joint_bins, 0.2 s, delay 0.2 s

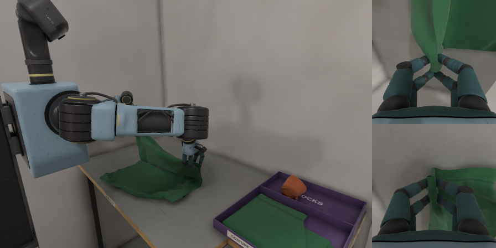R joints 82 29 -100 83 -107 68 59, 561 -119 117, 22 0 -98, -98 1 -22, 2, tips 19 -11 129, 19 7 128, -19 8 128, -19 -9 129. L joints 41 50 -35 102 55 -96 31, 525 296 189, 23 0 -97, -97 1 -23, 1, tips 18 11 129, 19 -7 130, -19 -5 129, -19 6 129. Torso joints 768. Base. Camera -84 -747 574, 66 70 -27, 72 -69 -3

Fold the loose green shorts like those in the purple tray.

127 133 126 140 119 126 138 0 128 128 128 128 128 128 128 128 128 128 128 128 110 143 134 148 129 139 137 0 128 128 128 128 128 128 128 128 128 128 128 128 128 128 128 128
